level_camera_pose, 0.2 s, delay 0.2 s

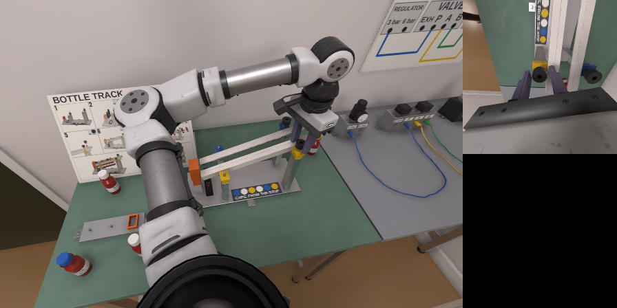R 186 400 390, 0 100 0, -46 1 89, 36. Base. Camera 626, 0 75 66, 100 0 0
R547600347500600500454501589036 B500500500

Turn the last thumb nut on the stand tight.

R547600347501600500403501526036
